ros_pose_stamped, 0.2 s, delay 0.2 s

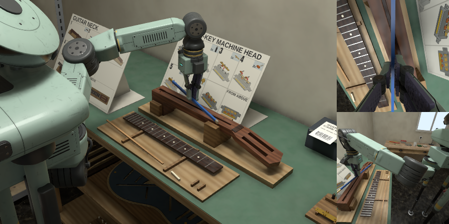R 759 65 1018, 0 0 -100, 96 -29 0, 6. Base. Camera -161 -802 1718, 58 62 -52, 73 -68 0
pose: {position: {x: 0.7585, y: 0.0645, z: 1.0178}, orientation: {x: 0.802, y: 0.598, z: -0.001, w: 0.000}}
gripper: {position: 0.0055}
base: {forward: 0.0000, left: 0.0000, turn_left: 0.000}

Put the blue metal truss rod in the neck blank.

pose: {position: {x: 0.7747, y: 0.0725, z: 0.9963}, orientation: {x: 0.707, y: 0.707, z: -0.003, w: -0.001}}
gripper: {position: 0.0000}
base: {forward: 0.0000, left: 0.0001, turn_left: 0.000}
